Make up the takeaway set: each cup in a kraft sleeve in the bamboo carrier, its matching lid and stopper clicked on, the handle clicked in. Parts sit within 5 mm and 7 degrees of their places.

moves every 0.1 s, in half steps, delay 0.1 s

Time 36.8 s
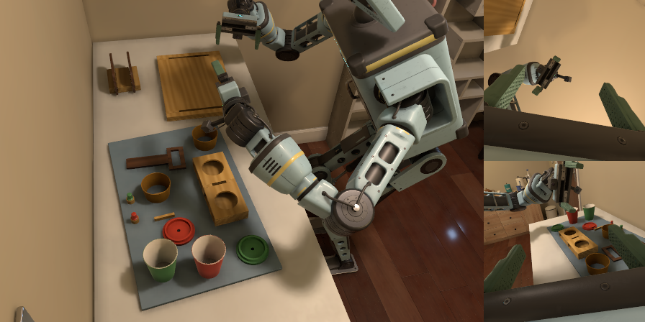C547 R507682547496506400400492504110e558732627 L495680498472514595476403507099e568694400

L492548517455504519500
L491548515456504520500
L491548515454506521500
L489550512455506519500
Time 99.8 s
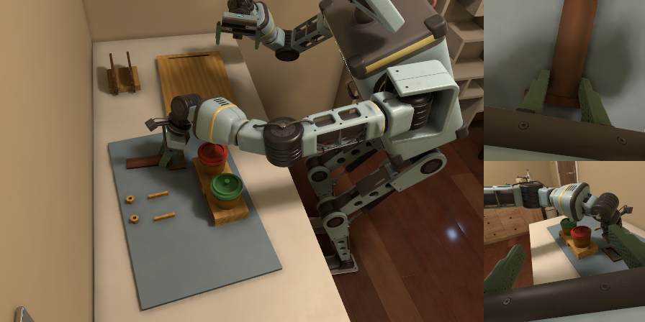C547 R507682547496506400400492504110e558732627 L450746484460591492481500598038e535684443

L502502499499500498490
hold
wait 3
L502484499503498498500
L503464498508494495500
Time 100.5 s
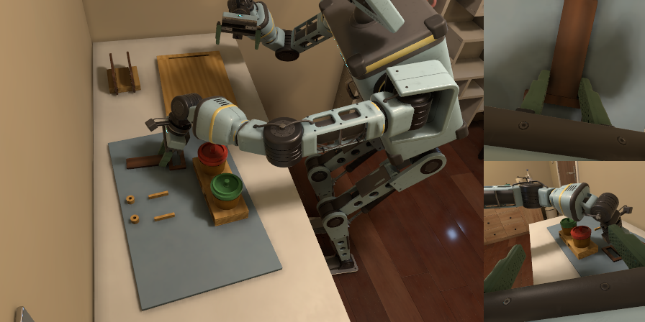C547 R507682547496506400400492504110e558732627 L451745483461592493480499598039e535684442

L507444493520482487500
L517438489534468479500
L519430486545462474500
L521430484548460472500
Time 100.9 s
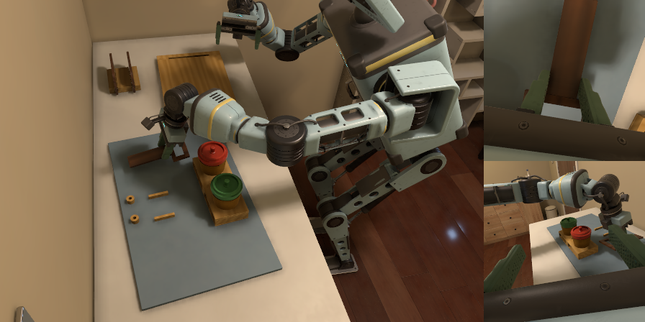C547 R507682547496506400400492504110e558732627 L454731481474596508459481589038e536679438

L523428483548458472500
L523432483548458472500
L523444476547460473500
L526452470548458472500
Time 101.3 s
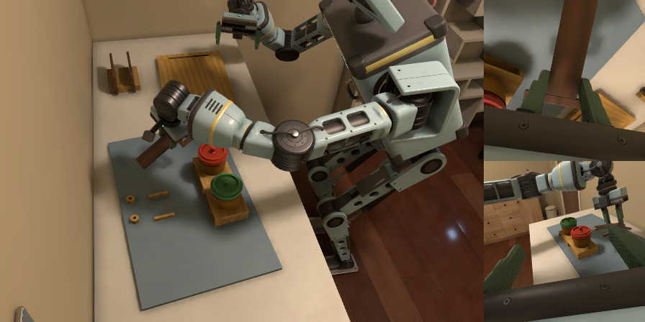C547 R507682547496506400400492504110e558732627 L459717477486592537429465561038e538677430

L532462464548458472500
L534472460547460473500
L536482452548460472500e549528431
L537490446548460472500
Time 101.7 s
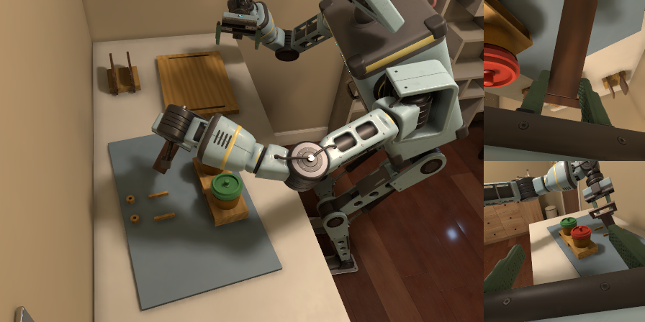C547 R507682547496506400400492504110e558732627 L466710468488575565408467520038e548683416

L538496443547460473500
L537500442546460471500
L533500444542462473500
L530500450538468478500
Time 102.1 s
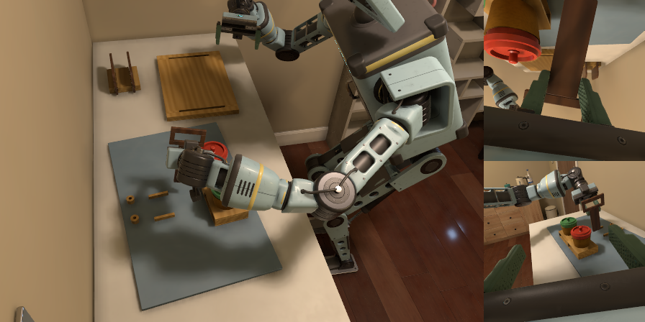C547 R507682547496506400400492504110e558732627 L474710455478552582402487482038e563691403

L523500465528476485500
L514500477518484491500
L505498490508494495500
L502500496
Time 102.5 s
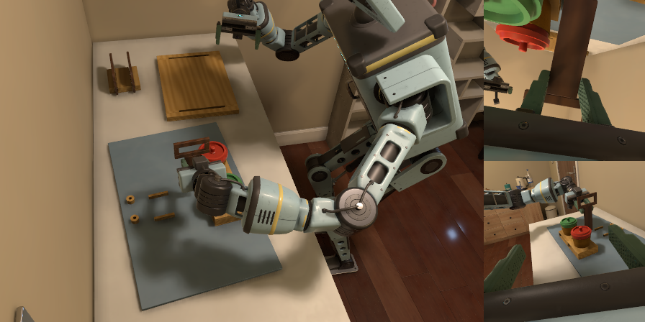C547 R507682547496506400400492504110e558732627 L478710449471541586405500469038e571694398

L500500500500500500500
hold
hold
L516500507
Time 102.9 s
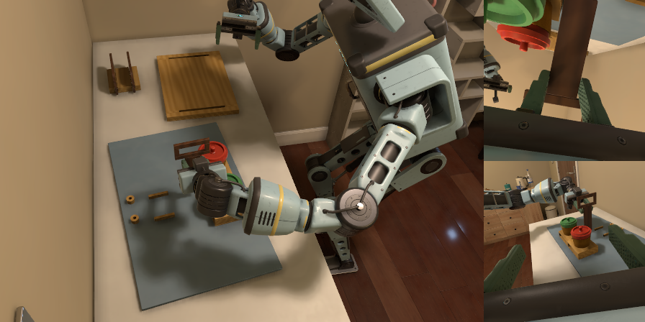C547 R507682547496506400400492504110e558732627 L478710449471541586405500469038e571694398

L535500514
L548498517
L555498520
L555500520
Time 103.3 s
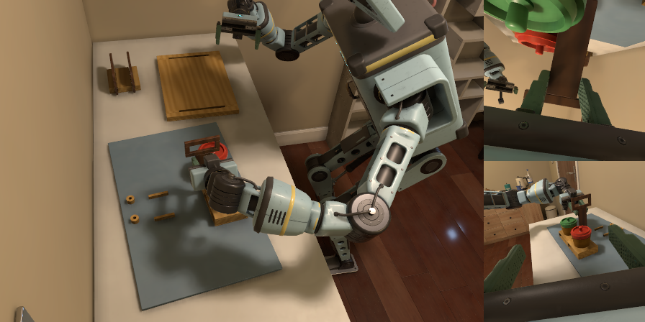C547 R507682547496506400400492504110e558732627 L488709453471541586405500468038e580694393

L548502517
L531506511
L516512507
L507518503
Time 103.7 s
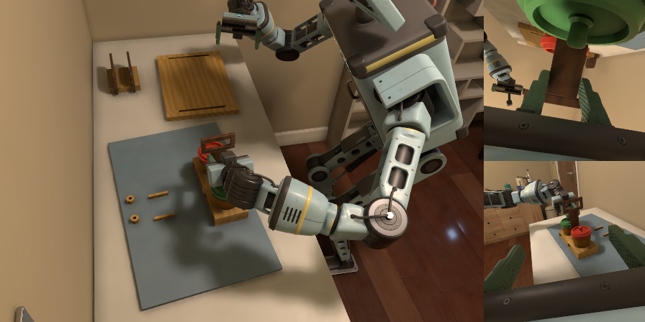C547 R507682547496506400400492504110e558732627 L495711456471541587405500468038e586693390

L501518502
L500510500
hold
hold
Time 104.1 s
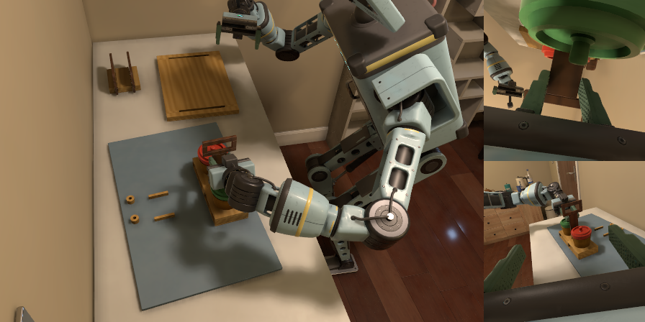C547 R507682547496506400400492504110e558732627 L495713456471541587405500469039e586694390

hold
L500514500
L497528499
L497532499
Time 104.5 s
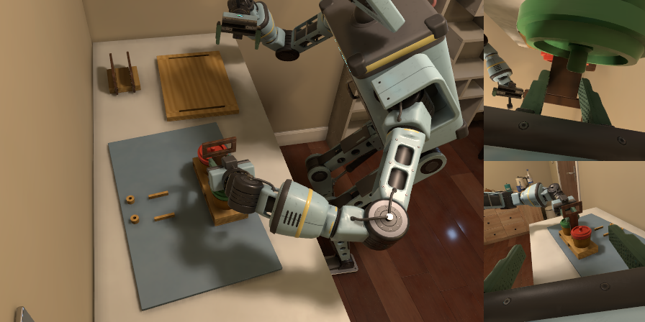C547 R507682547496506400400492504110e558732627 L495716456472541587405500469039e586695390

L500528500
L500524500
L500520500
L500522500
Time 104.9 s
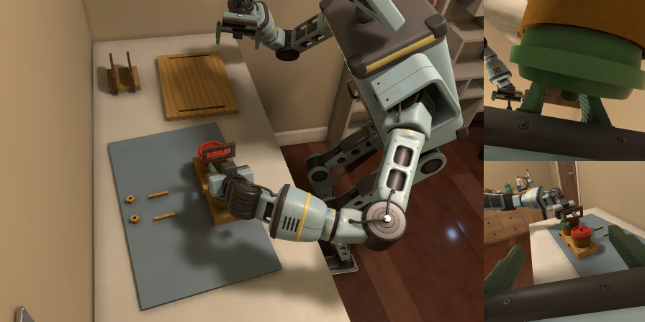C547 R508682547496506400400492504110e558732627 L495719456471540587405500469039e587697391

hold
L498520501
L498520501494500499500
L498518501
L498512501
L500504500494500499515
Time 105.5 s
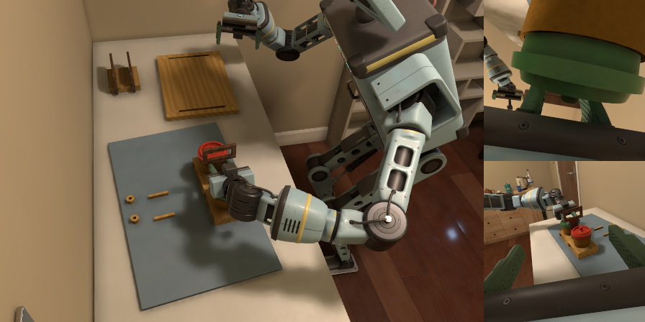C547 R508682547496506400400492504110e558732627 L496720456471539587405500469039e587697391

L500502500
hold
hold
L502498496
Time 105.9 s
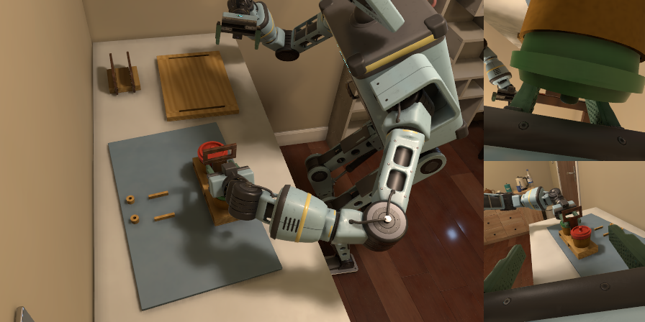C547 R507682547496506400400492504110e558732627 L496720456471541587405499469054e587696391

L505492485
L509484473500500500503
L513474457
L518466446500500500512
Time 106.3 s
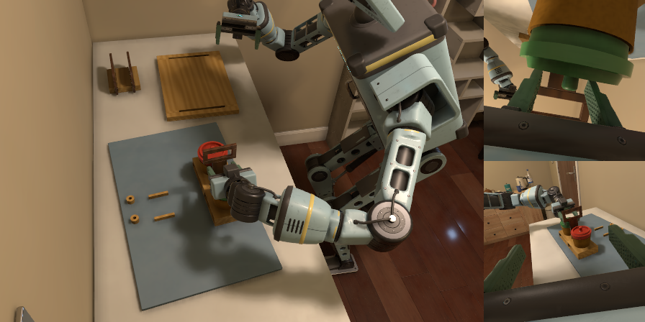C547 R507682547496506400400492504110e558732627 L497717450471541587405499469057e590694389

L520454438
L521446440500500500508
L518446446
L516458457500500500503
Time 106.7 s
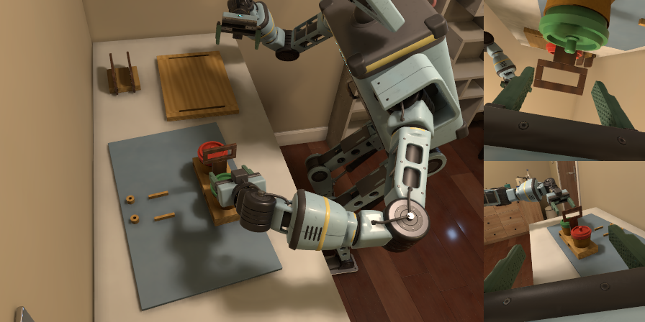C547 R507682547496506400400492504110e558732627 L502706437471541586405499468076e595687386

L510468468
L506480480
L504490491
L501498497
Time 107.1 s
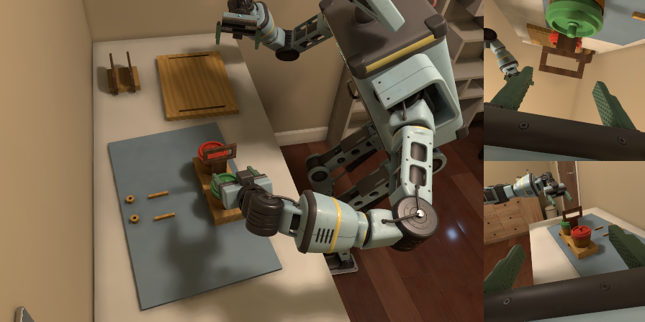C547 R507682547496506400400492504110e558732627 L504701432471541586405499468079e597685385

hold
hold
hold
hold
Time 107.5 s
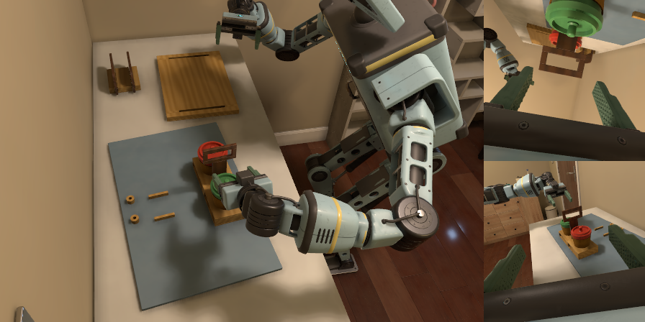C547 R507682547496506400400492504110e558732627 L504701432471541586405499468079e597685385

hold
hold
hold
hold
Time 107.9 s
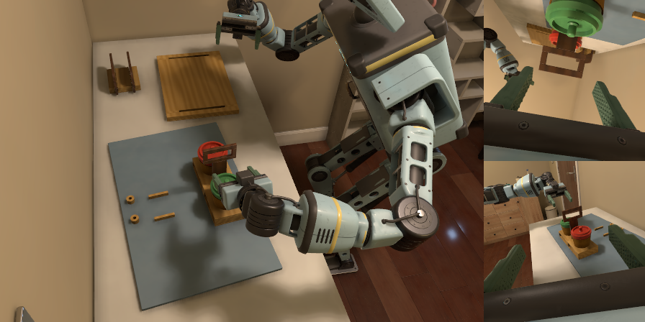C547 R507682547496506400400492504110e558732627 L504701432471541586405499468079e597685385

done
